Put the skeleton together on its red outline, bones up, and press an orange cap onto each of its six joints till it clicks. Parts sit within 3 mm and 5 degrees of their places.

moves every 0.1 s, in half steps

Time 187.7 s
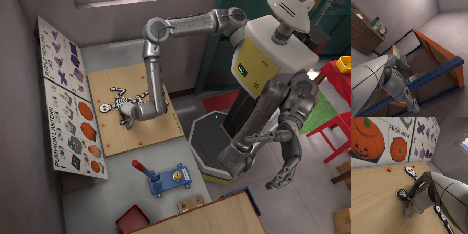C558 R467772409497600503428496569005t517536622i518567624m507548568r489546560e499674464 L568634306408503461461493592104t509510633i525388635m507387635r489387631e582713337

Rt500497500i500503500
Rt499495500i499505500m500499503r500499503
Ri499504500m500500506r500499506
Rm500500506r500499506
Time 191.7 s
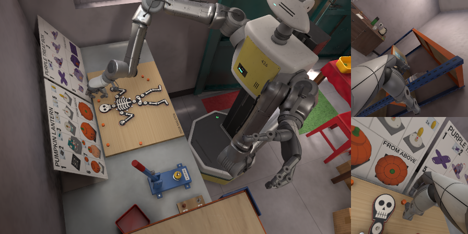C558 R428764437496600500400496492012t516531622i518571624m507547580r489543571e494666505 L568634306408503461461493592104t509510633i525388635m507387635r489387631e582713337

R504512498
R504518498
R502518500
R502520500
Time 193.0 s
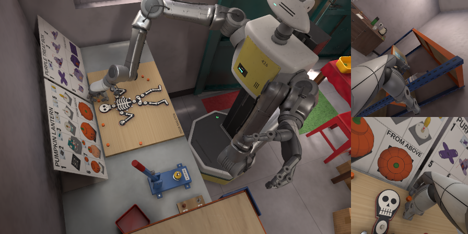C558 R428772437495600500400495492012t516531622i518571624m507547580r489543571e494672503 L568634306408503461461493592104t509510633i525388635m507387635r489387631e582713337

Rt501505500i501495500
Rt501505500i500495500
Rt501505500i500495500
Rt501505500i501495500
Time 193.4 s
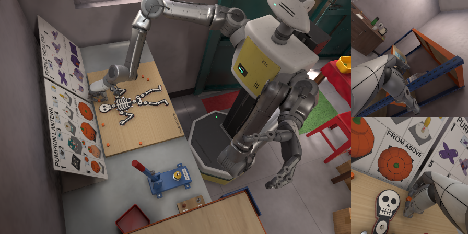C558 R428772436496600500400496492004t517536622i519564624m507547580r489543571e494672503 L568634306408503461461493592104t509510633i525388635m507387635r489387631e582713337

Rt500501500i500499500
Rt500503499i501496498m500500499r500501499
Rt500506497i501493496m500500496r500500497
Rt500507497i501492496
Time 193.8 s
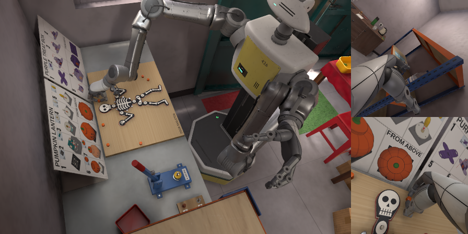C558 R428772437495600500400495492003t517536622i519564624m507547579r489544570e494672503 L568634306408503461461493592104t509510633i525388635m507387635r489387631e582713337

Rt500507498m500500497r500500497
Rt500507499m500500497r500500497
Rt500507499i501493498m500500497r500500497
hold
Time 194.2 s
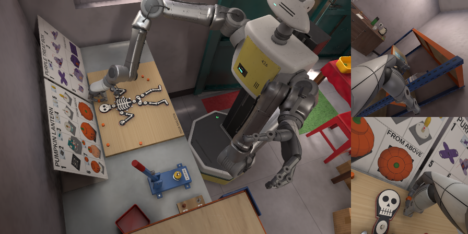C558 R428772437496600500400496492001t518537622i519563623m507547574r489543566e494672503 L568634306408503461461493592104t509510633i525388635m507387635r489387631e582713337

Rt500506498m500500497r500501497
R502494500
R502486500t500506498m500500497r500501497
R502476500t500506498m500500497e501482492
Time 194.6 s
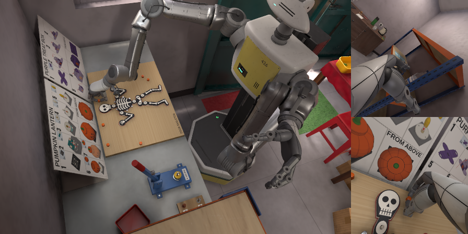C558 R428771436496600500400496492002t518537622i519563624m507547571r489544563e494671504 L568634306408503461461493592104t509510633i525388635m507387635r489387631e582713337

R508468499t500506498m500501497r500501498
R533466489
R562470480
R583480475t500507498r500501499
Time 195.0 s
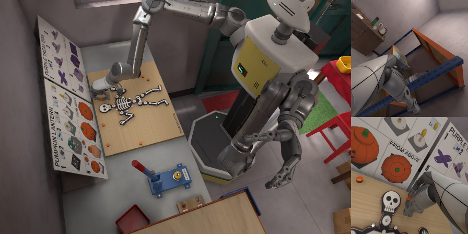C558 R434765434495600499400495492002t517537622i519563624m507548568r489545561e494665505 L568634306408503461461493592104t509510633i525388635m507387635r489387631e582713337

R590492471e501488490
R567500477
R535502488
R513500495
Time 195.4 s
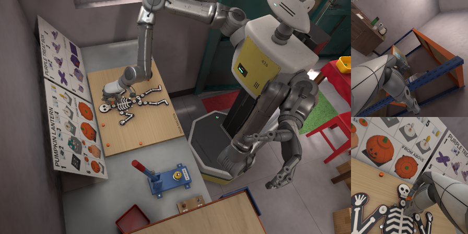C558 R447764430495600500400495492002t517537622i519563624m507548568r489546560e495664504 L568634306408503461461493592104t509510633i525388635m507387635r489387631e582713337

hold
hold
hold
hold
R502504500
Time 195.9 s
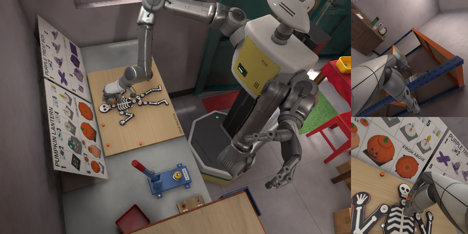C558 R448764430496600500400496492002t517537622i519563624m507548568r489546560e495664504 L568634306408503461461493592104t509510633i525388635m507387635r489387631e582713337

R502510500
R502512502
R502512502
R502512502
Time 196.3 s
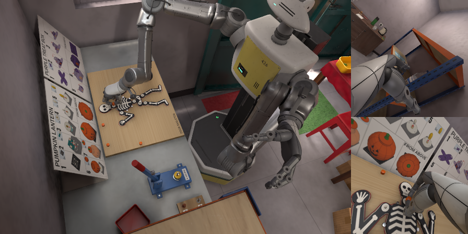C558 R448767430496600500400496492002t517537622i519563624m507548568r489546560e494666504 L568634306408503461461493592104t509510633i525388635m507387635r489387631e582713337

R502510500
R502506500
R504506500
R504504500
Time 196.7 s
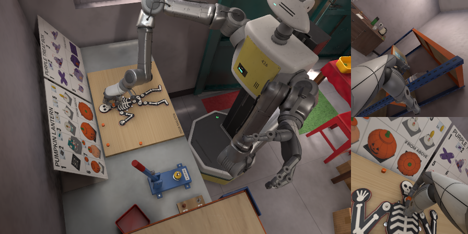C558 R448769430496600500400496492002t517537622i519563624m507548568r489546560e494667503 L568634306408503461461493592104t509510633i525388635m507387635r489387631e582713337

R502502500t500506498
Rt500506498
Rt500507498
Rt500507498
Rt500507498
Rt500506498
Rt500506498
Rt500506498
Rt500507498
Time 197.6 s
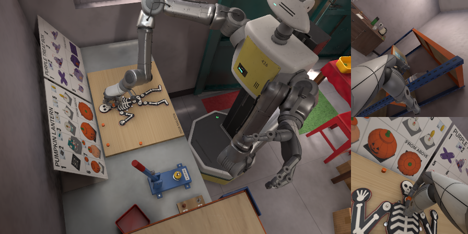C558 R448769430496600500400496492002t517537622i519563624m507548568r489546560e494668503 L568634306408503461461493592104t509510633i525388635m507387635r489387631e582713337

Rt500505498i501495497
Rt500502499i500498499
Rt500499500i500501500
hold
Rt500499500i500501500
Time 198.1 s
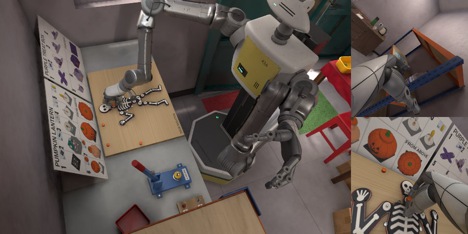C558 R448769430496600500400496492004t517536622i519564624m507548568r489546560e494668503 L568634306408503461461493592104t509510633i525388635m507387635r489387631e582713337

Rt500499500i500501500
Rt500497500i500503500
Rt499496500i499504500
Rt499497500i499504500m500499502r500499502
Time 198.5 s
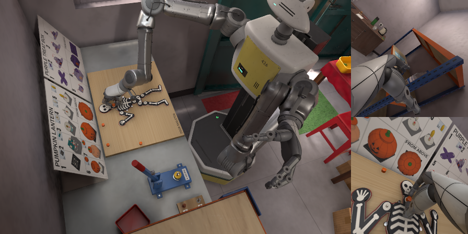C558 R448770430496600500400496492008t517533622i518567624m507548568r489546560e494668503 L568634306408503461461493592104t509510633i525388635m507387635r489387631e582713337

Rt500499500m500499506r500499506
R502496500i500501500m500498508r500497507
R502488500m500499508r500498507
R502482502498500500500m499500506r500499505
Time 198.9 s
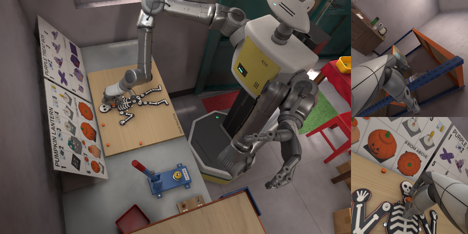C558 R448768430496600500400496492010t517532622i518569624m507546577r489543568e494667503 L568634306408503461461493592104t509510633i525388635m507387635r489387631e582713337

R504480504492500499500r500500504
R504482504486500499500
R504488504486500499500m500501501e502502520
R504492504490500499500e502500516
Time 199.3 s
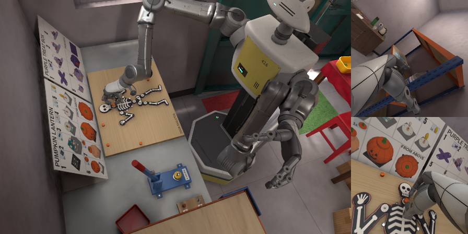C558 R448765430497600491400496492010t517532622i518570624m507547579r489543571e495666509 L568634307408503461461493592104t509510633i525388635m507387635r489387631e582713337

R502494502494500501500e501500508
R502496500m500500501e500502502
hold
Rt500501500i500498500
Rt501504500i501495500
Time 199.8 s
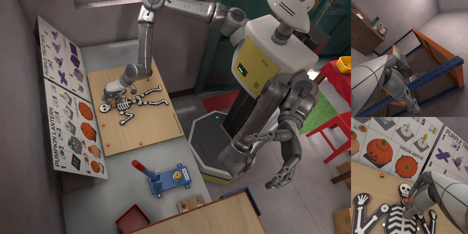C558 R448765430496599489400495492010t517532622i518569624m507547580r489543571e495666510 L568634306408503461461493592104t509510633i525388635m507387635r489387631e582713337

hold
Rt501504500i501495500
Rt501504500i500495500
Rt501504500i500495500
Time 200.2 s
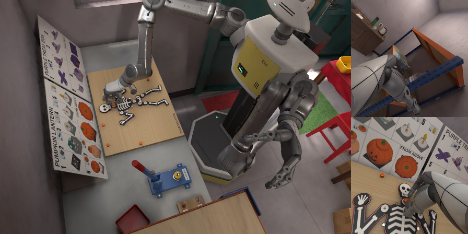C558 R448765430496599489400495492002t517537622i519563624m507547580r489543571e495666510 L568634306408503461461493592104t509510633i525388635m507387635r489387631e582713337

Rt501504501i500495500
Rt501504501i501495500
Rt501504500i501495499
Rt501506500
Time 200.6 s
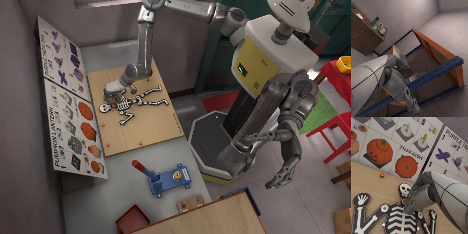C558 R448765430496599489400495492000t518542623i520558624m507547580r489543571e495666510 L568634306408503461461493592104t509510633i525388635m507387635r489387631e582713337

R502500500t500503499i500497499
R502504500t501506498i501494498m500500497r500500497
R502508500t500503498i500496498
R502514500m500500496r500500497
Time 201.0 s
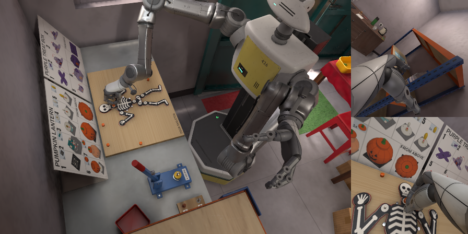C558 R448766430496599489400495492000t519544622i520556624m507547578r489543569e495667510 L568634306408503461461493592104t509510633i525388635m507387635r489387631e582713337

R502518500m500500497r500501497
R504524502t501505499i501496499m500500497
R504532502t501508498i501494498m500500497r500501497
R504532502t501509498i501493498m500500497r500500497
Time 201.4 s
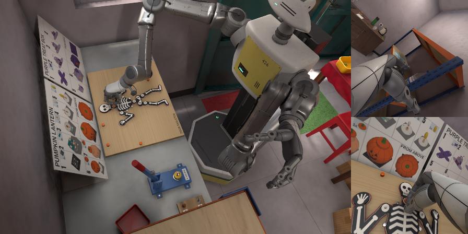C558 R448767430495599489400494492000t519544621i520555622m507547574r489544566e494669510 L569634307408502461461493592104t509510633i525388635m507387635r489387631e582713338

R504534502t501508498m500500497r500501497
Rt501508498m500500497r500501497
Rt501508499m500500497
Rt501508499m500501497r500501498
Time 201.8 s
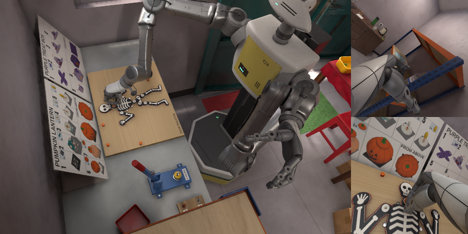C558 R448768430495599488400494493000t519543620i520555621m507547570r489545562e494670510 L569634306408503461461493592104t509510633i525388635m507387635r489387631e582714338

hold
hold
R504512502t501507499i501495499
R504492500t499499501i499504501m500501503r500499504e501486494
R499480488502498498500t498490501i498512502m500497507r500498508e500478482
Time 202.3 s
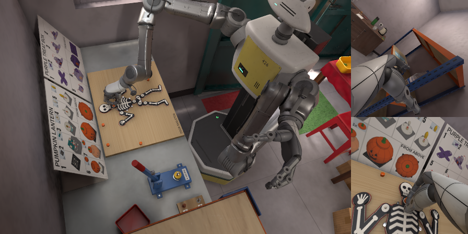C558 R448767430496599489400495492000t519544621i520556622m507548569r489546562e495668510 L568634306408503461461493592104t509510633i525388635m507387635r489387631e582714338

R495468471504500500500t498487501i498515501m500499506r500499507e498480464
R488468440506500501500r500499506e495488429
R479478415510500501500m500500502r500499504e496496401
R472490401510500501500m500500505e500506383
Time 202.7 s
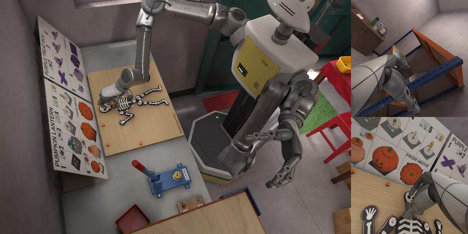C558 R445762419497600493400496492011t517531622i518570623m507547575r489544570e494665497 L569634307408502461461493592104t509510633i525388635m507387635r489387631e582713337

R472498403510500501500
R478508423508500503500
R487512448506500503500
R493510473
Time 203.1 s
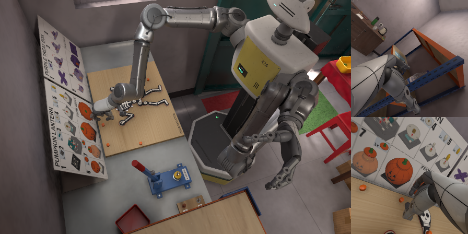C558 R440764402497600499400497492012t516531622i518571623m507547580r489543572e496669478 L568634306408503461461493592104t509510633i525388635m507387635r489387631e582713337

R497504490
R500500498
hold
hold
hold
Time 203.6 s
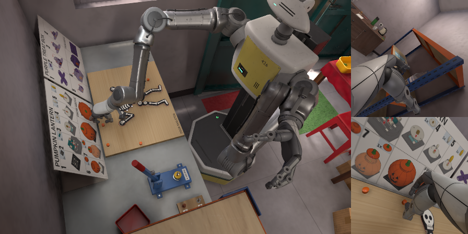C558 R439764400496600500400496492012t516531622i518571623m507547580r489543572e496670476 L568634306408503461461493592104t509510633i525388635m507387635r489387631e582713337

hold
hold
hold
R500500504
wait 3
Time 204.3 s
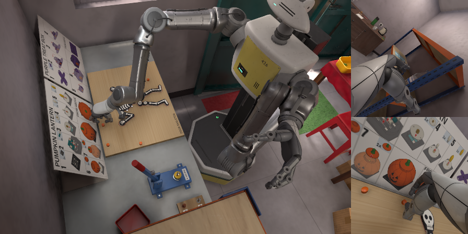C558 R439765401496600500400496492012t516531622i518571623m507547580r489543572e496670476 L568634306408503461461493592104t509510633i525388635m507387635r489387631e582713337

R502504502
R502512502500502500500
R502518502
R502520502
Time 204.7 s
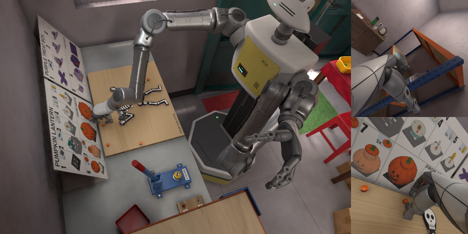C558 R439768401496600500400496492012t516531622i518571623m507547580r489543572e496672476 L568634306408503461461493592104t509510633i525388635m507387635r489387631e582713337

R502522502
R502520502
R502514502e503512490
R502510502
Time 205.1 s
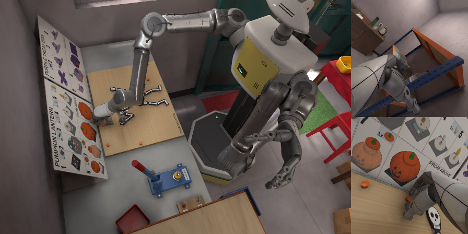C558 R439772401496600500400496492012t516531622i518571623m507547580r489543572e496675475 L568634306408503461461493592104t509510633i525388635m507387635r489387631e582713337

R502506500
hold
Ri500500501
Rt500501500i500498500r500500499
Rt500504500i500496499m500500498r500500497
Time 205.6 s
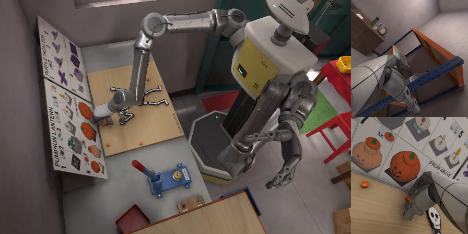C558 R439772401496600499400496492012t516531621i518571623m507547580r489543571e496675475 L569634306408503461461493592104t509510633i525388635m507387635r489387631e582713337

Rt500507499i501493498m500500496
Rt500507499r500500497
Rt500507499i501495498m500500497r500500497
Rt500506499i500496499m500500497r500500497
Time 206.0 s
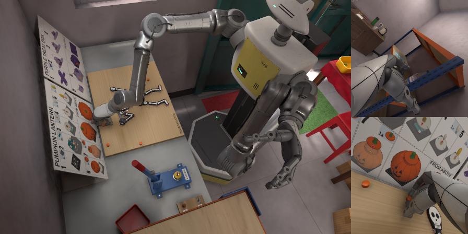C558 R439772401496600500400496492003t517536620i519564621m507547575r489543567e496675474 L569634306408503461461493592104t509510633i525388635m507387635r489387631e582713337

Rt500505499m500500497r500500497
Rt500505500m500500497r500501497
Rt500505500i501497500m500500497r500501497
Rt500505499i501497499m500500497r500501497 Le488504515
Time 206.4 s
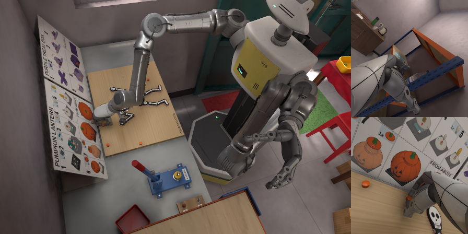C558 R439772401496600500400496492002t518537621i519563622m507547571r489544563e496675474 L569634306408503461461493592104t509510633i525388635m507387635r489387631e582713337

Rt500505499i501496499m500500497r500501497
Rt500505499i500495498m500501498
Rt500505500m500501498r500501499
Rt500506499m500501499r500502499
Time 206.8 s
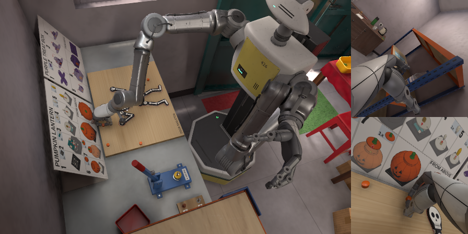C558 R439772401496600499400496492002t518537621i519563622m507548569r489545561e496675474 L568634306408503461461493592104t509510633i525388635m507387635r489387631e580713339

hold
hold
R502500504
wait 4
R500494502
R500486502
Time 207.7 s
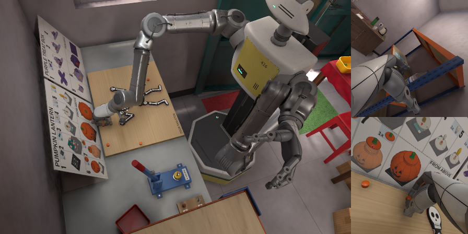C558 R439772401496600500400496492002t518537621i519563622m507548568r489547560e496675475 L568634306408503461461493592104t509510633i525388635m507387635r489387631e580713339

R502474502
R506470503e500482498
R513470509e500476504
R522472520e498474518
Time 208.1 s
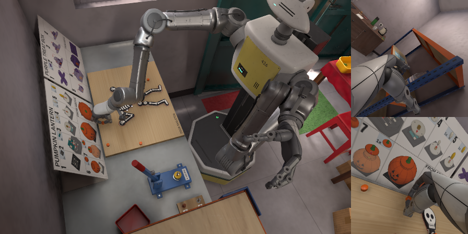C558 R439766401496600500400496492002t518537621i519563622m507548568r489547560e496670476 L568634306408503461461493592104t509510633i525388635m507387635r489387631e580713339

R544482541e496474542
R560484557e494472554
R568492563e496476560
R568496561e497488552
